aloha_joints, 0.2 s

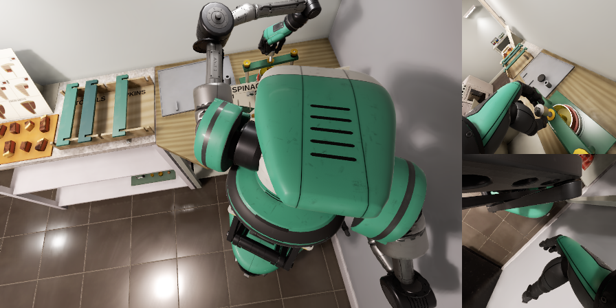R joints -39 37 -23 139 5 -112 3, 36 -255 785, -67 -58 -46, 40 23 -89, 96, tips 15 -12 123, 21 106 124, 4 106 125, -13 107 122, -28 104 102. L joints 119 29 -120 81 99 -112 154, 510 244 1066, 0 0 -100, 38 -93 0, 23, tips 15 -28 124, 24 -65 125, 6 -66 125, -10 -40 65, -21 -39 59. Torso joints 295. Base. Camera -212 14 1778, 33 24 -91, 43 -90 -8
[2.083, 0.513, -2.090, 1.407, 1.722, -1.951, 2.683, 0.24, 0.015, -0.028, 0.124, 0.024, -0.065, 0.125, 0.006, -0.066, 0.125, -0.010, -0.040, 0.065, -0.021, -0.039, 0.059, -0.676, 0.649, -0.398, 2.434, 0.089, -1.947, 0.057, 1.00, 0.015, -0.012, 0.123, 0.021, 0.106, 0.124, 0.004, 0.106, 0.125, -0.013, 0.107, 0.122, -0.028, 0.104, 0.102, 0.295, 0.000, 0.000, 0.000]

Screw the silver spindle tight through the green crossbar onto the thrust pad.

[2.088, 0.522, -2.090, 1.429, 1.704, -1.941, 2.657, 0.08, 0.016, -0.035, 0.122, 0.023, -0.064, 0.125, 0.006, -0.062, 0.124, -0.010, -0.040, 0.062, -0.020, -0.039, 0.056, -0.677, 0.649, -0.398, 2.434, 0.089, -1.947, 0.057, 1.00, 0.015, -0.012, 0.123, 0.021, 0.106, 0.124, 0.004, 0.106, 0.125, -0.013, 0.107, 0.122, -0.028, 0.104, 0.102, 0.295, 0.000, 0.000, 0.000]
